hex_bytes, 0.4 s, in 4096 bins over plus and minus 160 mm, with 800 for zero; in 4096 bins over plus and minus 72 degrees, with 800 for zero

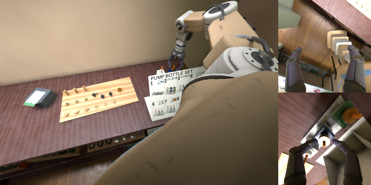R 253 518 610, 1 100 -1, 78 -1 -63, 43, tips 0 -29 146, 0 30 146. L -462 186 -80, 0 100 0, 67 0 75, 126, tips 0 75 146, 0 -74 147. Base. Head -48 53. Camera 1466, 0 80 59, 100 0 0

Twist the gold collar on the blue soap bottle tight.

7FB7FD7FC8068074E7A9F800800800800800800800800800800800800000800800800800800800800800800800800
